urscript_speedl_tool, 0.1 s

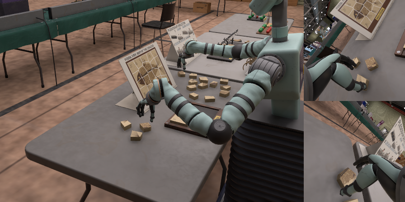R 213 714 1982, 0 100 -1, -36 1 93, 70, tips 13 -2 104, 18 80 105, 3 81 105. L -10 668 1216, -1 100 1, 68 1 -74, 51, tips 13 -7 105, 18 -71 106, 3 -70 105. Base. Camera 771, 1 44 90, 100 -2 0

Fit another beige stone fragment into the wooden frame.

speedl(in_tool([-0.010, 0.020, 0.022, 0.00, 0.00, 0.00]), a=5) # right
rq_move(32) # right
set_thumb([0.000, 0.000, 0.000]) # right
set_index([0.000, 0.000, 0.000]) # right
set_middle([0.000, 0.000, 0.000]) # right
speedl(in_tool([0.000, 0.000, 0.000, 0.00, 0.00, 0.00]), a=5) # left
rq_move(92) # left
set_thumb([0.000, 0.000, 0.000]) # left
set_index([0.000, 0.000, 0.000]) # left
set_middle([0.000, 0.000, 0.000]) # left
set_base([0.000, 0.000, 0.00])
